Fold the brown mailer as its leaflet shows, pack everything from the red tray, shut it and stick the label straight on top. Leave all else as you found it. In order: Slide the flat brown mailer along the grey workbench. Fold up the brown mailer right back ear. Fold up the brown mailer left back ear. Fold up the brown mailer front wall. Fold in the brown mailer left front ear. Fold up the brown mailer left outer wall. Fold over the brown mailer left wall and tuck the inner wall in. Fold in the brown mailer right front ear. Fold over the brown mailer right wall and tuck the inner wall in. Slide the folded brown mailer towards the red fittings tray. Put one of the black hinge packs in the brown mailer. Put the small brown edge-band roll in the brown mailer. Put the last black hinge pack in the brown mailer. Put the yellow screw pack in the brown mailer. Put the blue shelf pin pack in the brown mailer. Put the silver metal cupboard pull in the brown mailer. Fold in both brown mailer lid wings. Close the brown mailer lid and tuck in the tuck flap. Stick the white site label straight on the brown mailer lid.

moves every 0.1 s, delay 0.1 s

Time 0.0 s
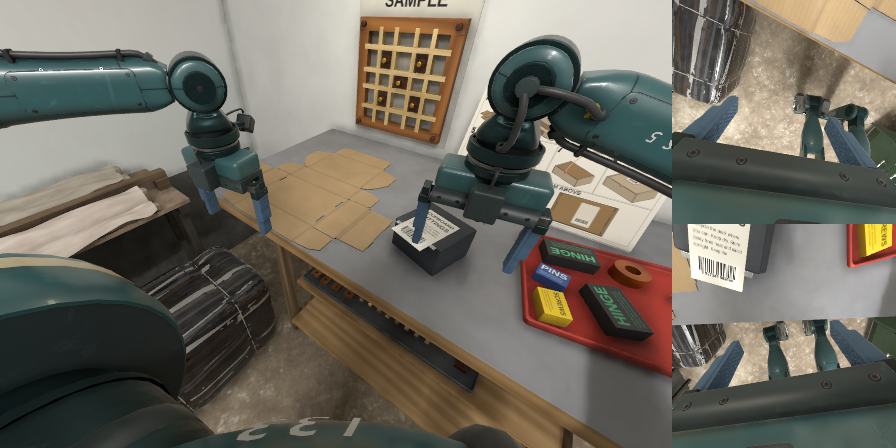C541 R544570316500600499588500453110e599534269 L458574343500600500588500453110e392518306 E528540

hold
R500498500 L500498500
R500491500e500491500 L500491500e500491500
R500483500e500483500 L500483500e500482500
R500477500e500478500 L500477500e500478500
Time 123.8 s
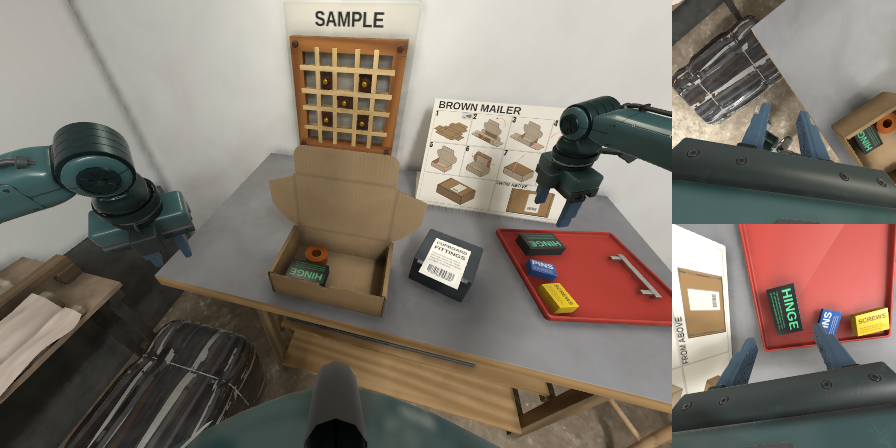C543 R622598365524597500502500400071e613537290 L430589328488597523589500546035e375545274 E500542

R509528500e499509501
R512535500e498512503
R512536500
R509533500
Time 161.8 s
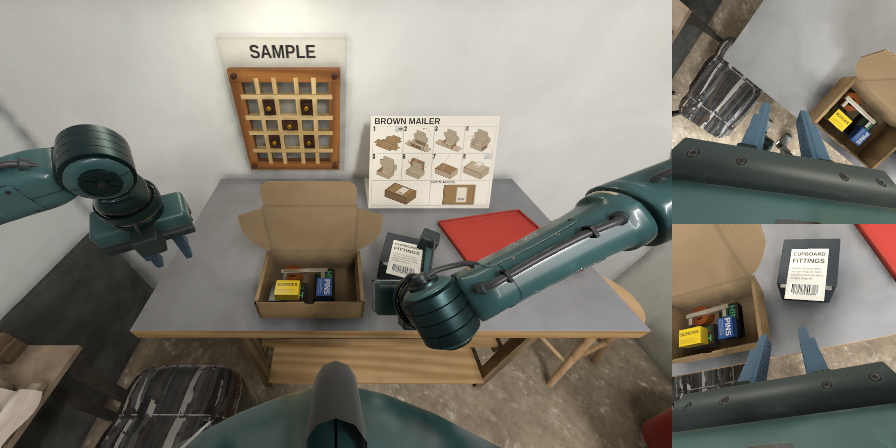C543 R528609322500577564600500500035e594534303 L430589328488597523589500546035e374545274 E500542

hold
hold
Re503505499
Re509516497
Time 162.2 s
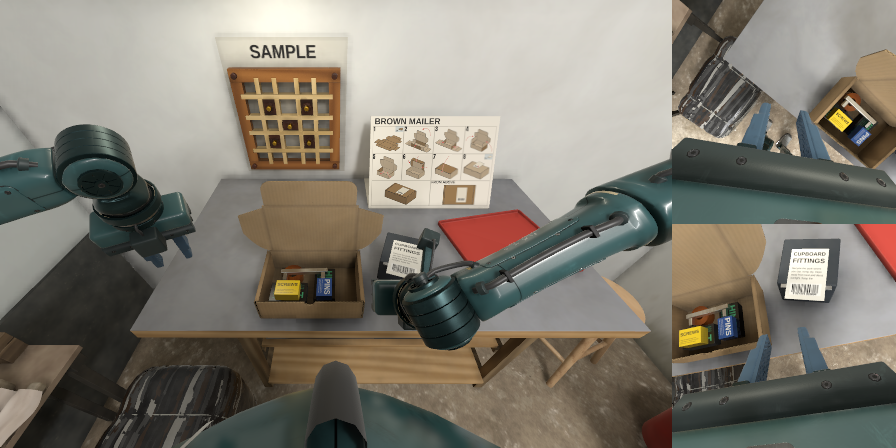C543 R528609322500577564600500500035e594534303 L430589328488597523589500546035e374545274 E500542

Re512524495
Re510525494 Le500502500
Re508525494
R500500500
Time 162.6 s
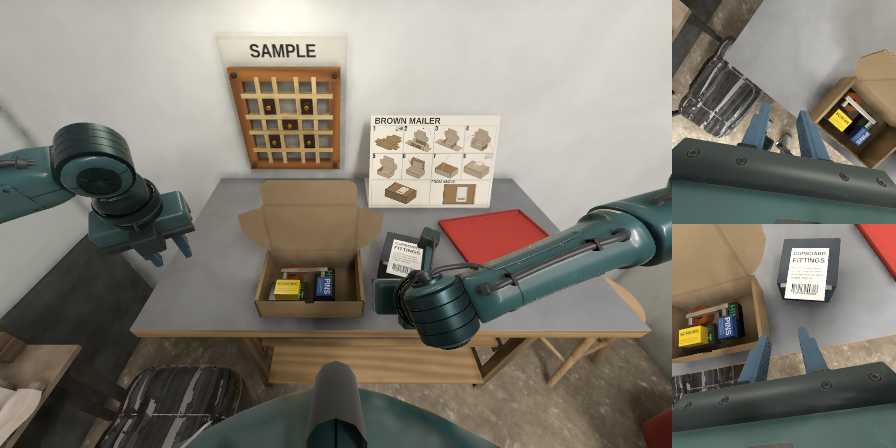C543 R528608322500577564600500500035e598542302 L430589328488597523589500546035e374545273 E500542

hold
hold
R505494515501486502500 L518494511500504500511
R510487530502471503500 L536487521500509500522e522495536
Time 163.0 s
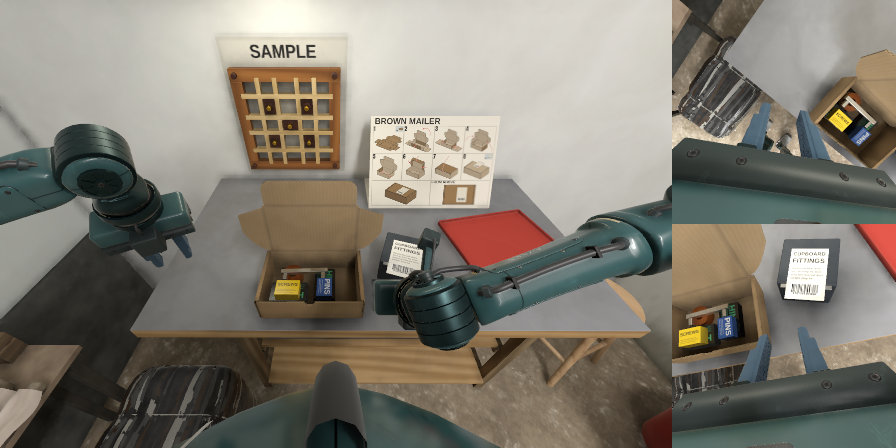C543 R528609323498577564600500503035e600546301 L431589328488597523589500545035e375545274 E500542

R515483535503466504500 L545484525500511500500
R514482532503466504500 L543485525500510500519
R509483527503470504500e524479468 L535488521500509500500
R507486523503475504500e508474484 L529490517500507500500
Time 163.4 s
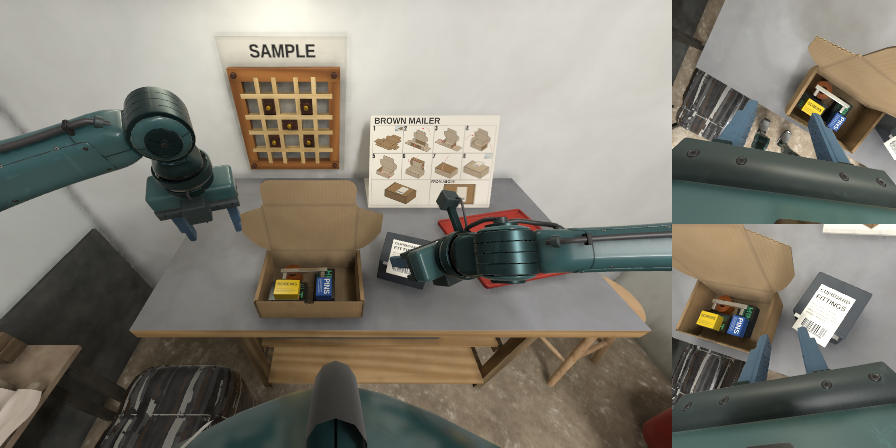C543 R533602337464574557587504549035e619537282 L449582339492597524595501531067e386543290 E500542

R507489519502478503500 L526491515500507499511
R505490516502482502500 L522493513500506499500
R503491514503487502500e494483502 L517494510500504500500
R502493512502489501500e499499501 L514495508500503500500
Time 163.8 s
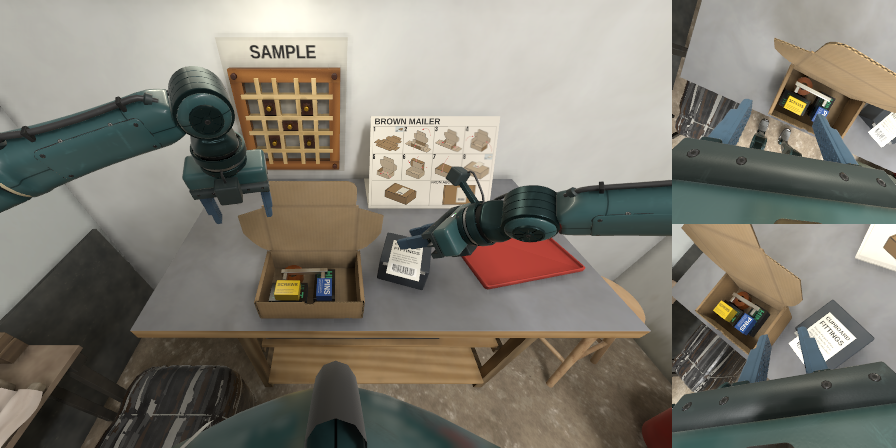C543 R536598345445570546568506573035e620525279 L460579345494597524598500522078e396541298 E500542

R501494510501489501500e503511500 L514495508500504500500
R501495509501489501500 L514495508500504500500
R501495509501488501500 L514496508500503500511
R500493514502483502500 L521493512500505499500
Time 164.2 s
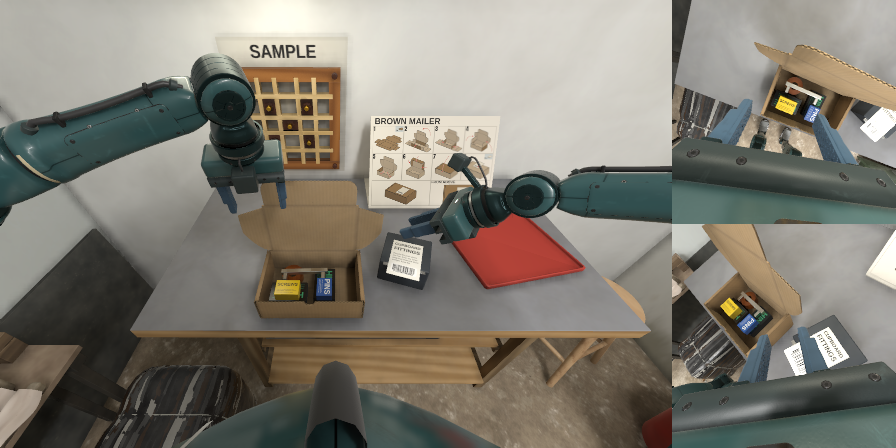C543 R537595350437568537555506583035e620528279 L466577348495597524599501517078e402540302 E500542

R497489521502477503500 L529490518500507499500
R493487525503472503500 L535488521500508500511
R488486527503470503500 L538487522500509500500
R486488524503472504500 L534488519500509500500
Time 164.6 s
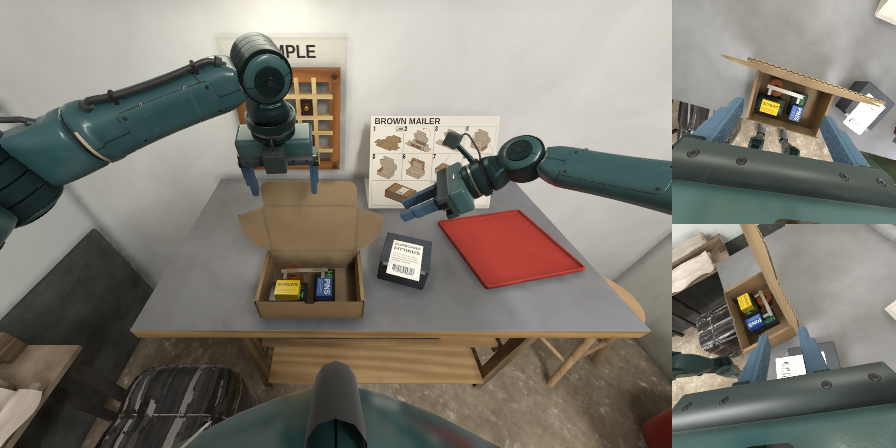C543 R535590359425564514522504597035e616539286 L479572356498597524600500506100e413538308 E500542

R491492513502483503500 L520493511
R497498504 L506498504501502500500
L500499500
hold
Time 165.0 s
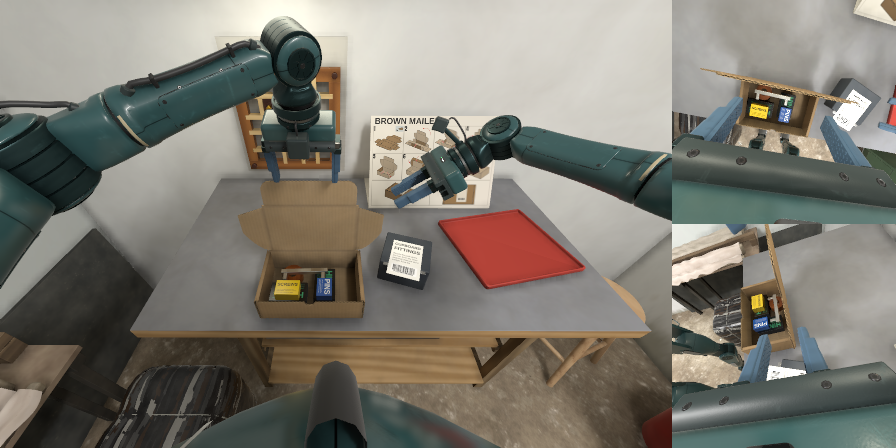C543 R532587364421561499501503600035e605543296 L486570360500597524600501499100e423536311 E500542

hold
hold
R501500500
R502500500 L500500500
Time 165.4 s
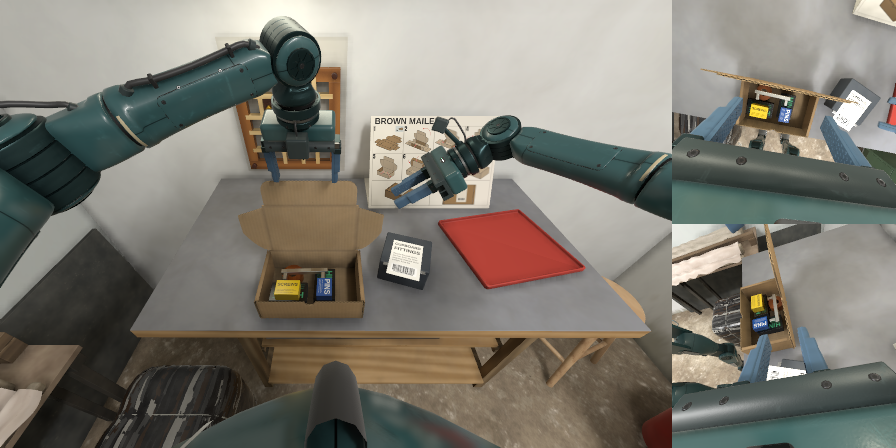C543 R532588364421562499501503600035e605543296 L486570360500597524600500499100e423536311 E500542

hold
hold
hold
Re500504500
Re501513498
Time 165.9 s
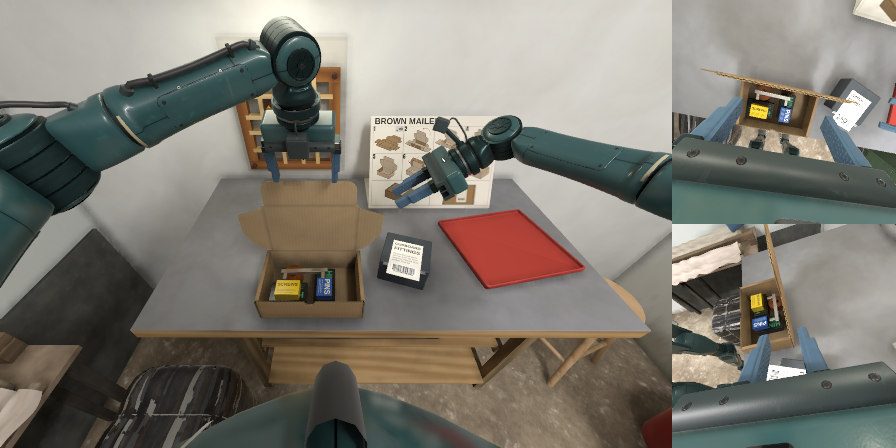C543 R532588364421562500502503600035e606543296 L486570360500597524600500499100e423536311 E500542

Re500518499
Re499519499
Re497521500
Re497521498
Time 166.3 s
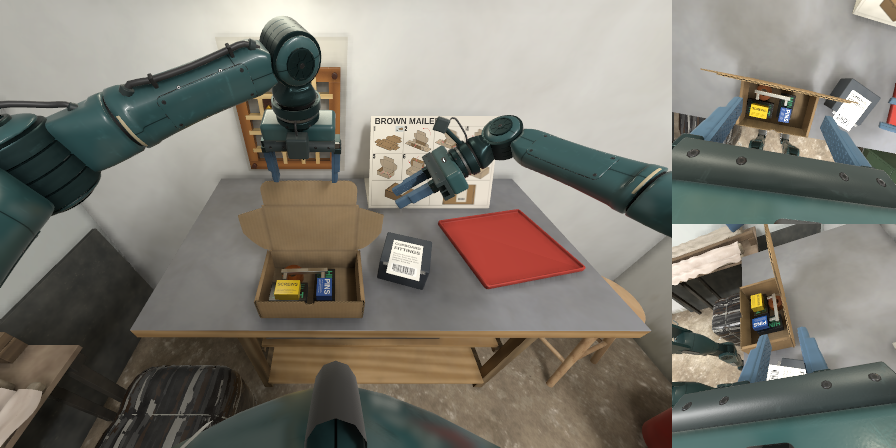C543 R532587364421562500502503600035e606550296 L486570360500597524600500499100e423536311 E500542

Re495520500
Re494520500
R499501500e493520500
Re492520500
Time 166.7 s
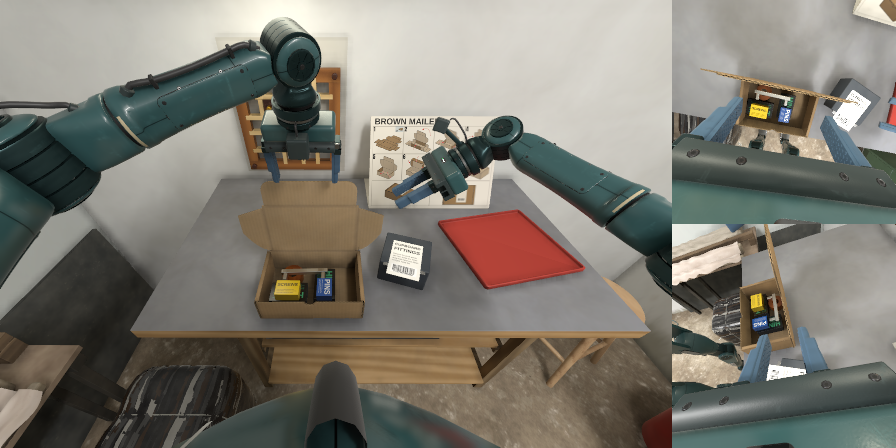C543 R532588364421562500502502600035e604559295 L486570360500597524600500499100e423536311 E500542

R499500499500499500500e490520500
Re489519500
Re491514500
hold
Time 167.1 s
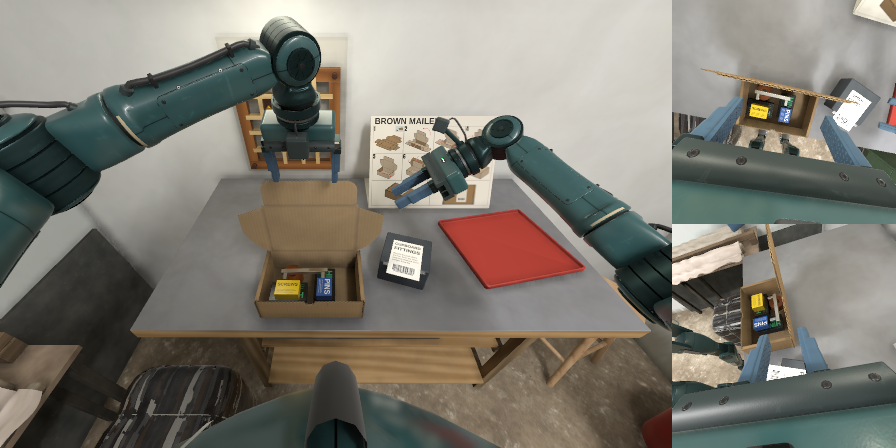C543 R532587364421562499501502600035e600568295 L486570360500597524600500499100e423536311 E500542

hold
R500500500
hold
L500500501
R493506501 L503501508
R484514502499499500500 L509501518499500500500
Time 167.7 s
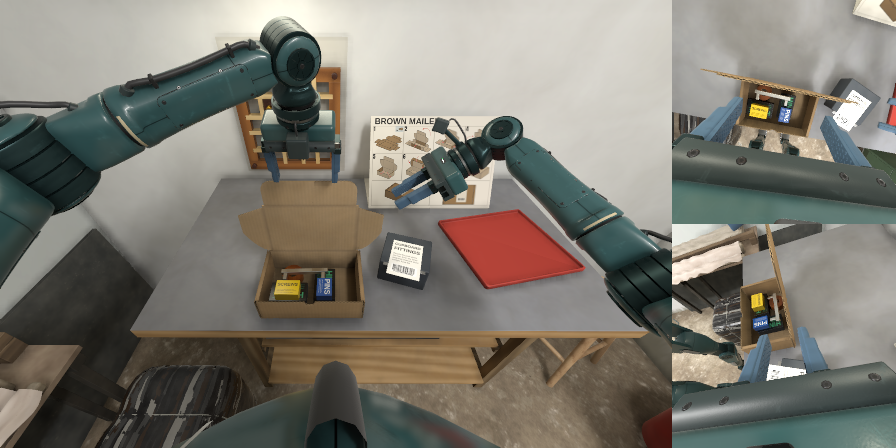C543 R532588364421562499501502600035e599569295 L486570360500597524600500499100e423536311 E500542

R478519502 L512502523
R477519502499498500500 L513502525499500500500
R478518501499499500500 L513501525499499500500e529494503
R480516501 L513502524499499500500e531493502
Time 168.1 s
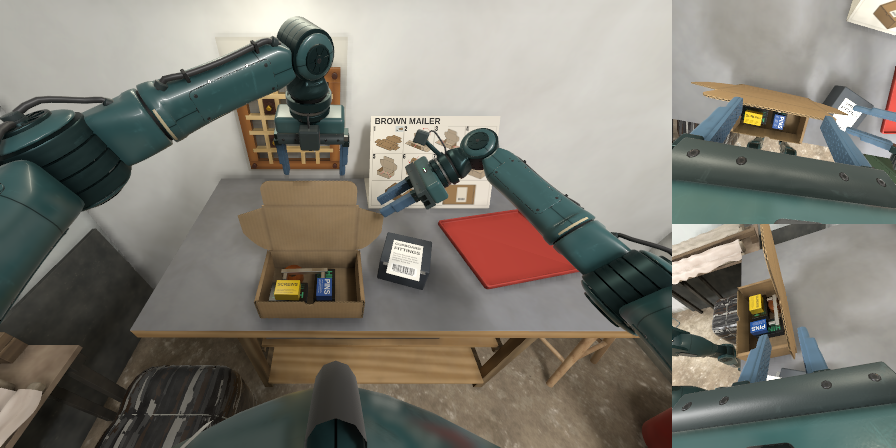C543 R524595365421561497499504600035e593572297 L491570369500597522600500499100e433535313 E500542

R481516500 L510507518499500500500
R481515499 L507514511
R481514499500501500500 L503519504
R482514499 L501520499
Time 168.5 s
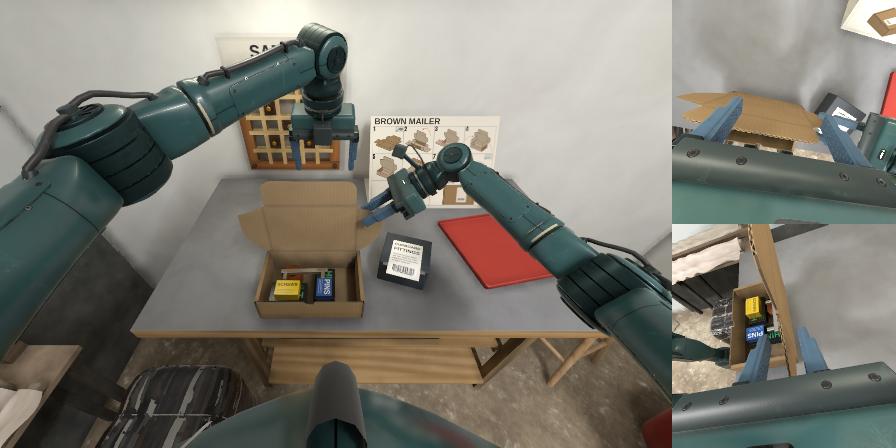C543 R515602365421561496499504600035e588575298 L495574377499598520600501500100e443535314 E500542

R487510500500501500500 L500515497
R494504500
R499501500
R501500500500500500465
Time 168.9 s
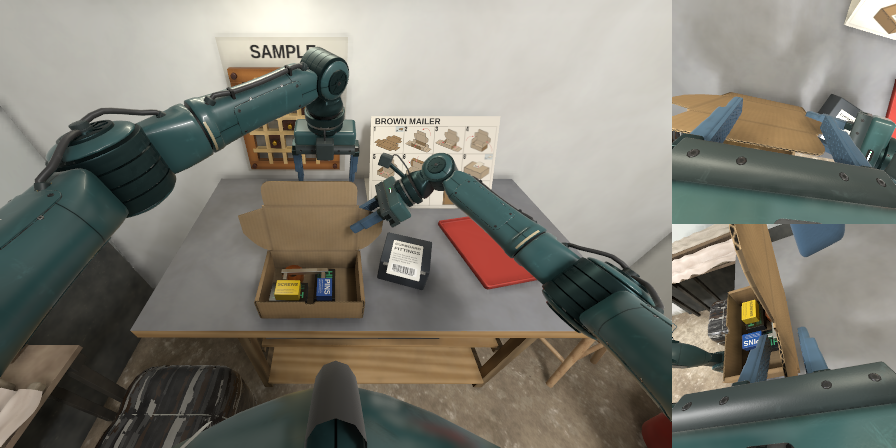C543 R509606365421561497500505600035e585577299 L496580376500598521600500500100e442538314 E500542

hold
R500500500
hold
hold
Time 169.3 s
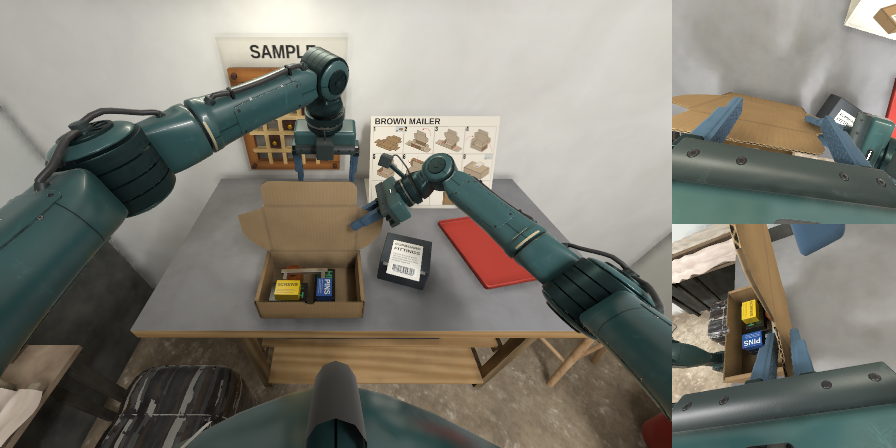C543 R509606365421561497500505600012e585577299 L496580376500598521600500500100e442538314 E500542

hold
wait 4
R499500499
hold
hold
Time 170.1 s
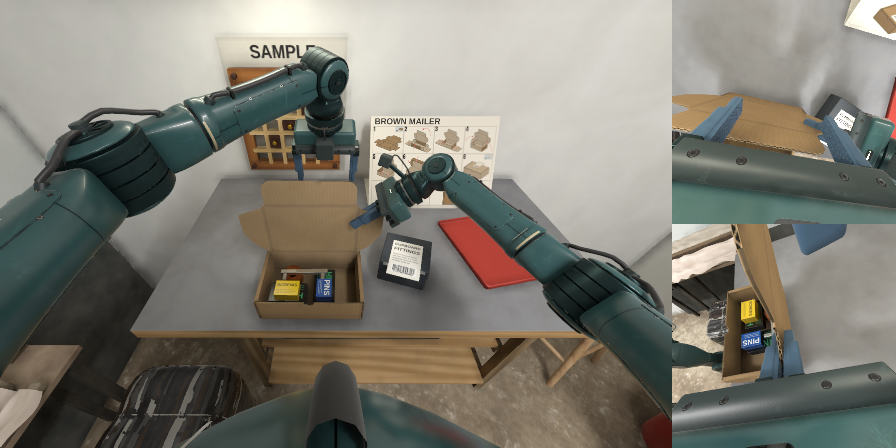C543 R509606365421561498500504600003e585578299 L495580376500598521600500500100e442538314 E500542

L500500490
L500500479501501500500
L499502475502501500500
L499504476503500499500
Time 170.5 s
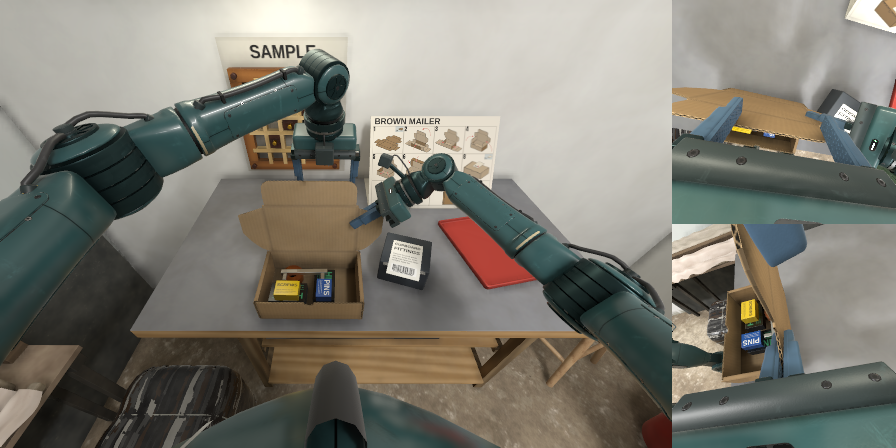C543 R509606365421561498500504600003e585578298 L496580371500597522600501499100e438539314 E500542

L500510477503500500500
L500516479503500500500e484506498
L501521483503501500500
L500524487503501500500
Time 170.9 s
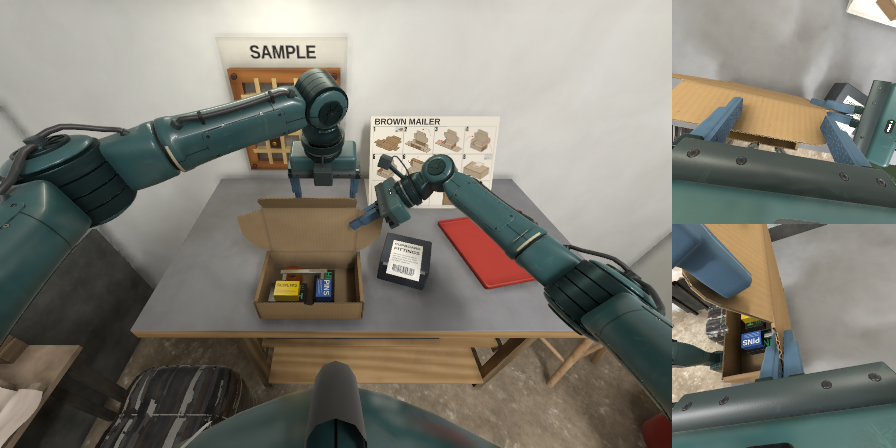C543 R509606364421561498500503600003e585578298 L495584362501596529600499500100e429541313 E500542

L500527488502501501500
L500528490502501501500
L500528491
L500523494500500500500
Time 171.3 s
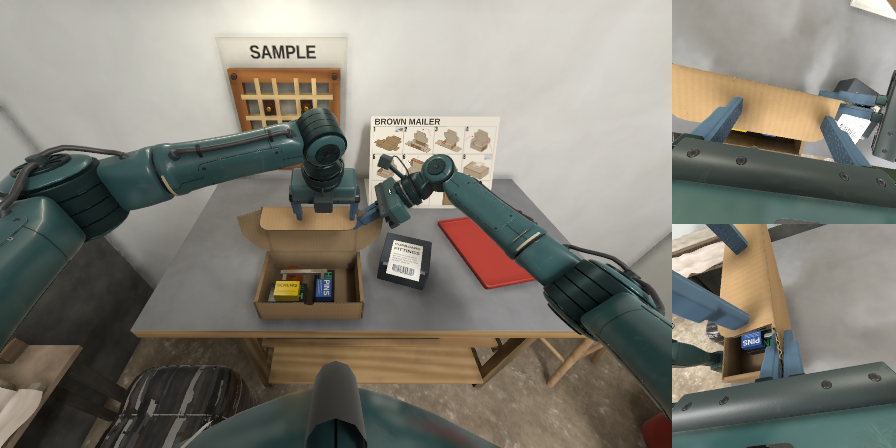C543 R509606364421561498500503600003e585578298 L495593358501594534600500499100e426546312 E500542

L500501501498500500500
L500479509495500500500
L500463518495499500500
L500463518495499500500
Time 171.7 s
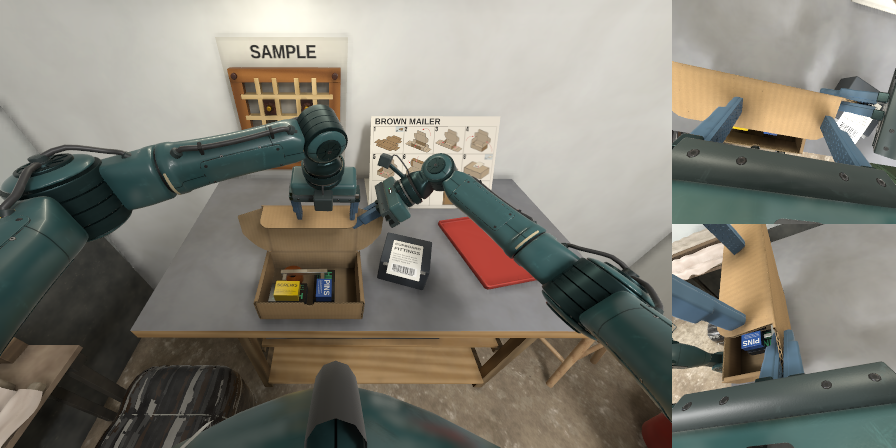C543 R509606365421561498500505600003e585578299 L495590359500595531600500499100e426546312 E500542

L500477511
L500492504499500500500
hold
hold
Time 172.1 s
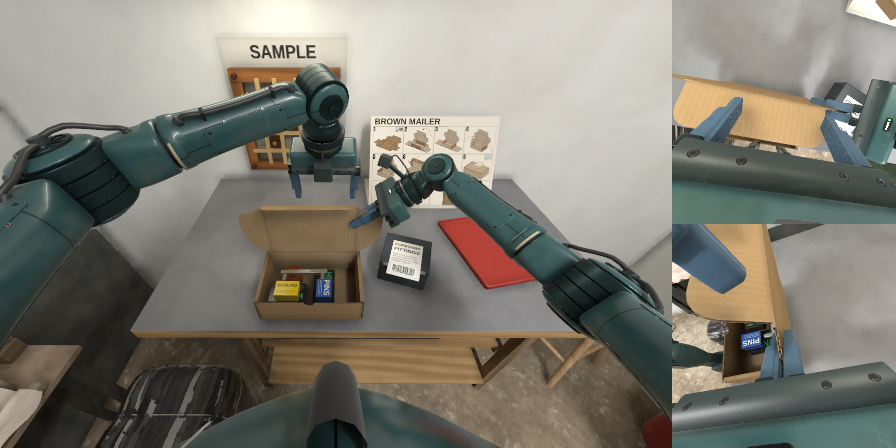C543 R509606365421561498500504600003e585578298 L495582364500596527600500499100e430541313 E500542

hold
hold
R500500499500500500510 L481491500e482492496
L461483500
L451485500
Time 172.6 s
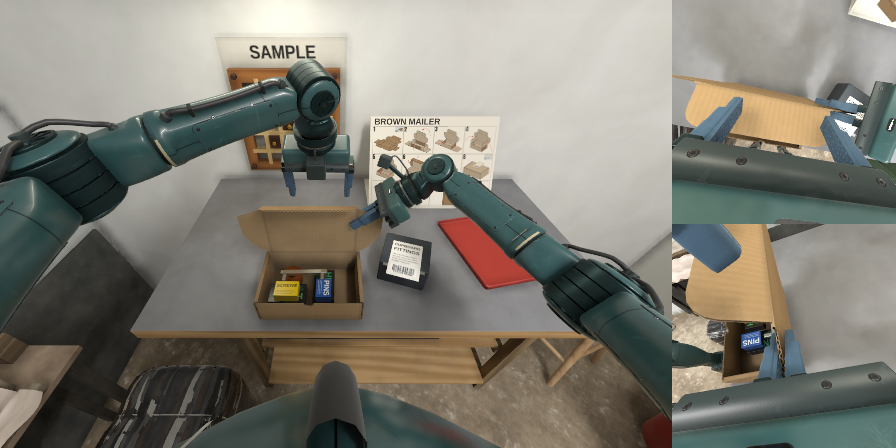C543 R509606364421561498500504600010e585578298 L490579364500596527600500499100e427540312 E500542

R499500499500500500505 L450493500
R500500499 L450496501
R500500499501500500507 L450497501500501500495
L452500501502507498500
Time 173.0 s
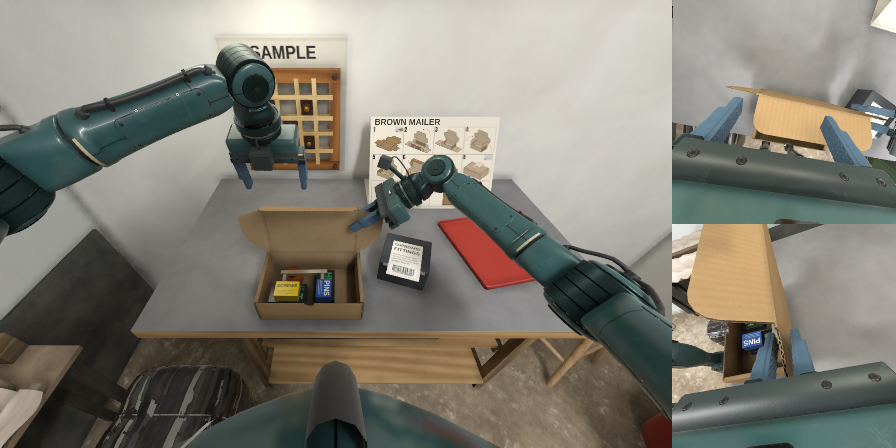C543 R509606364421561498500504600022e585578298 L468576364500596527600500499100e410540307 E500542

R500500499501501500503 L456505502503514496488
R501500499 L466510504505521494500e463509473
R504500499500500499500 L477513504507525492490
R507501500500499499500 L485514504508527492500
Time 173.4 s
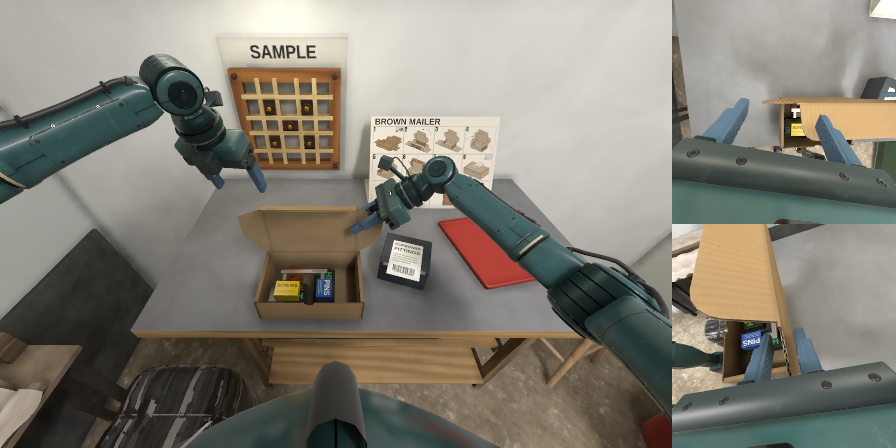C543 R509606364421562499501503600028e586578297 L451578365515594532596493474081e394542297 E500542

R509501500500498499500 L490514504508528492490
R511502500500498498500 L492515504508529491500
R511501501500499498500 L493515503508529491489
R511502501500499498500 L493516502508530491500
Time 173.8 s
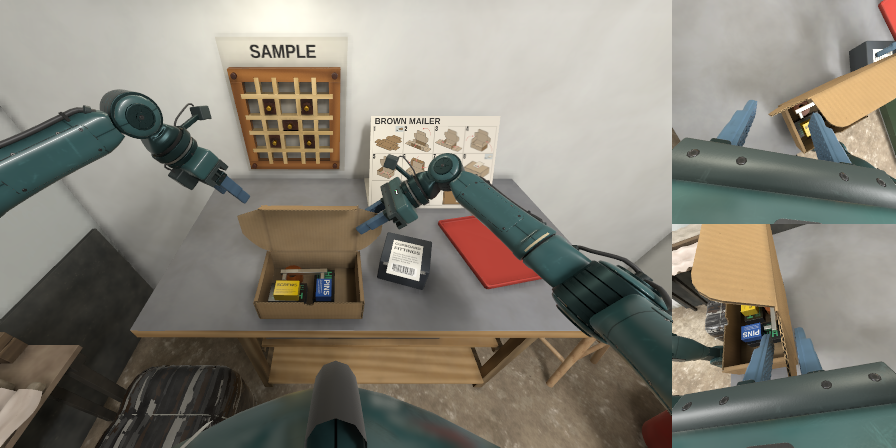C543 R514606364423564498499502600028e588578297 L446584367540586531575487436063e385549288 E500542

R511502500 L493516501509531490488
R511502500500499499500 L493517501509532490500
R511502500500498498500 L493517501509532490487
R511502501 L492516500509531490500
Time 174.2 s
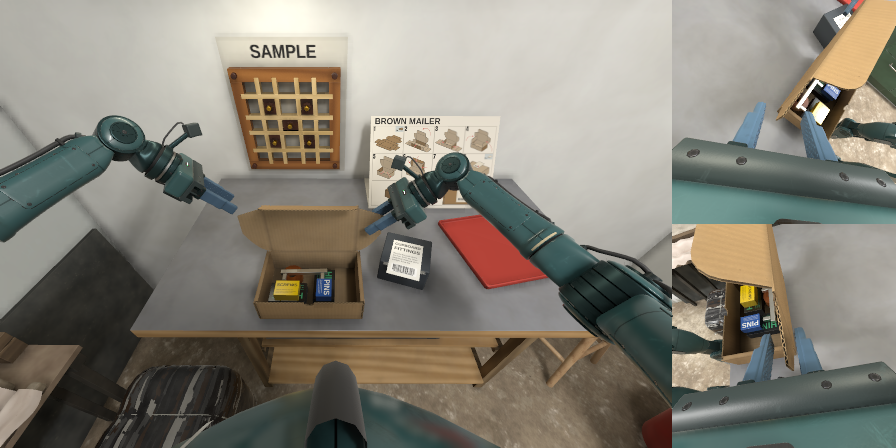C543 R518607364424565496497502600028e589577297 L443591368564575516536489407042e385557287 E500542

R510502501500499498500 L492515500509529491500
R506501500 L495509500506519495500
L499503500
hold
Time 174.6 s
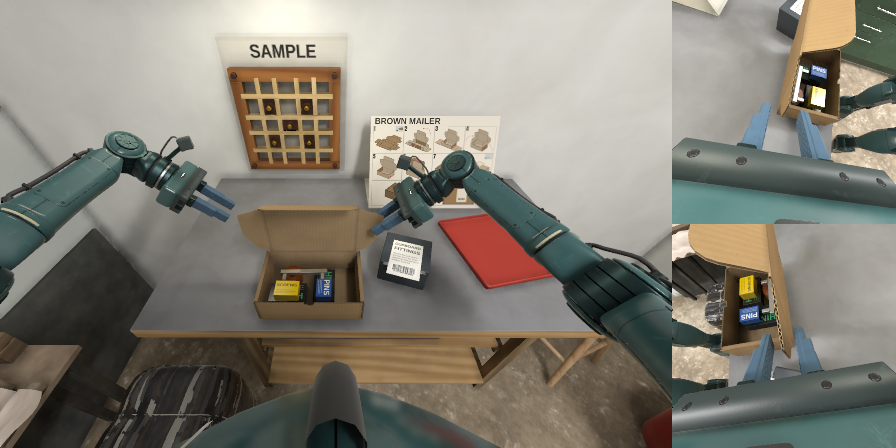C543 R522608364426567495496502600028e590576297 L441596367575567499502497400035e393562293 E500542

hold
L507507499
L514513499501499500500e499503498
R500500500500501500500 L517515499e501505499
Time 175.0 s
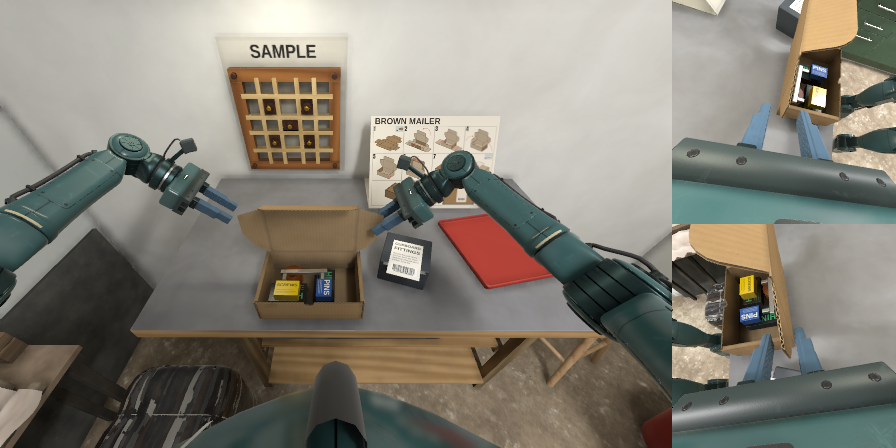C543 R522608364426567495496502600028e590576297 L443598367574567500502497400035e393562293 E500542

L516515498
R500500500501501500500 L517516498500499500500
L515514499
L509508499501499500500
